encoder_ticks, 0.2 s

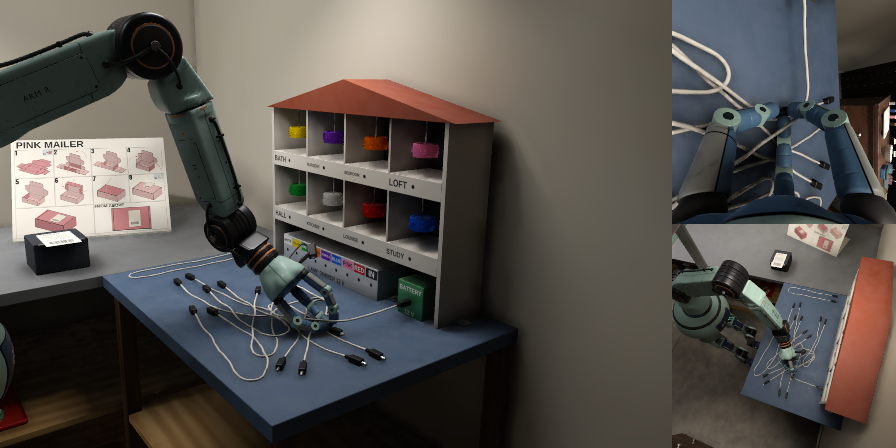R joints 0 52 103 71 -42 38, 570 -163 19, 43 -64 -64, -54 -75 38, 8, tips 0 -15 145, 12 6 146, -7 4 143. Torso joints 288. Base. Camera -17 -975 454, 58 78 -24, 80 -59 1
2052,2637,3221,2858,1570,2480,8,0,-15,145,12,6,146,-7,4,143,288,0,0,2048

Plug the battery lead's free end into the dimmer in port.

2043,2646,3189,2944,1556,2439,15,0,-17,146,13,8,146,-13,8,146,288,0,0,2048
